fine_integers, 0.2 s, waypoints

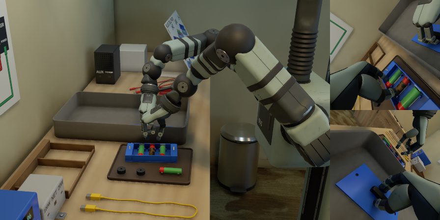R 459 -244 23, 0 0 -100, 21 98 0, 24, tips 12 21 105, 20 57 106, 6 57 105, -9 35 51. L 453 -68 73, -1 0 -100, -100 7 1, 11, tips 13 -23 104, 13 -56 105, 5 -37 62, -8 -34 56. Base. Camera 470 987 630, -5 -91 -40, -100 5 1
45861,-24396,2328,-3246,-31245,34,2407,1243,2072,10464,2032,5735,10579,554,5743,10488,-866,3533,5051,45336,-6820,7290,21350,-22951,-98,1097,1287,-2265,10430,1255,-5566,10507,511,-3676,6247,-837,-3365,5553,0,0,0

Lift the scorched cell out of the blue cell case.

45830,-24414,2337,-3244,-31244,29,2525,1255,1990,10461,2031,5800,10579,552,5794,10487,-866,3457,5397,45332,-6824,7320,21353,-22955,-102,1141,1301,-2260,10427,1243,-5657,10565,506,-3666,6226,-759,-3363,5565,50,77,-1
